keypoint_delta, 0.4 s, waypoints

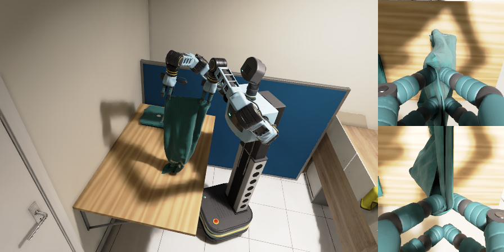R -72 664 1089, -17 98 3, -19 0 -98, 1, tips 18 -4 129, 19 13 132, -19 8 130, -19 -4 127. L 139 663 1049, -17 99 3, -19 0 -98, 0, tips 19 4 132, 19 -11 132, -19 -7 132, -19 9 131. Base. Camera 1259, 5 62 78, 100 -8 0

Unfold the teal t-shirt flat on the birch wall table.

R500455500499499495501499504t500506497i500491497m500495498r500506497 L500455500499499500499499500t500469477i500544464m500542463r500458465 B500500500
